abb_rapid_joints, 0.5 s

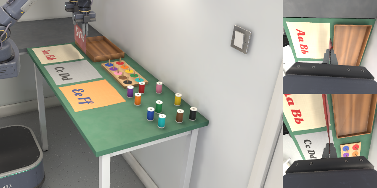R joints -8 46 14 80 -32 66 -51, 537 -87 952, 0 0 -100, 100 -8 0, 2. L joints -4 46 15 77 -33 68 -63, 553 114 953, 0 0 -100, 100 -8 0, 2. Torso joints 518. Base. Camera -124 -1863 1617, 45 75 -48, 88 -48 6
T_ROB_R: MoveAbsJ [-8.2,45.8,14.2,79.6,-32.2,66.2,-50.8], vmax, fine, tool0;
T_ROB_R: g_MoveTo 2.4;
T_ROB_L: MoveAbsJ [-4.5,46.1,15.5,76.9,-33.1,67.6,-63.0], vmax, fine, tool0;
T_ROB_L: g_MoveTo 2.4;
Set_torso [517.5];
Set_base [0.0,0.0,0.0];

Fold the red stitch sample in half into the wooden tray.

T_ROB_R: MoveAbsJ [-9.8,50.0,12.8,71.6,-36.6,62.0,-52.4], vmax, fine, tool0;
T_ROB_R: g_MoveTo 2.3;
T_ROB_L: MoveAbsJ [-4.4,48.6,14.0,71.0,-36.4,61.9,-63.2], vmax, fine, tool0;
T_ROB_L: g_MoveTo 3.0;
Set_base [0.0,0.2,0.0];
